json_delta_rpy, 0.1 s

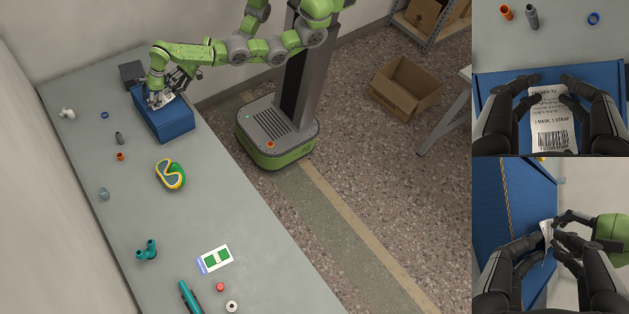R 659 -1 153, 90 18 -40, 40 1 91, 15, tips 18 -18 147, 18 13 146, -18 11 146, -18 -18 147. L 759 0 137, 36 -3 -93, -10 -99 0, 28, tips 18 22 147, 18 -22 147, -18 -22 147, -18 22 147. Base. Camera 1032 1111 1378, -29 -45 -84, -85 53 1

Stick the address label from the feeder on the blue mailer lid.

{"right": {"position": {"x": -0.6, "y": 0.1, "z": 0.0}, "index": {"index_x": 0.0, "index_y": 3.2, "index_z": 0.9}, "middle": {"middle_x": 0.0, "middle_y": 4.2, "middle_z": 0.8}, "ring": {"ring_x": 0.0, "ring_y": -1.2, "ring_z": 0.4}}}
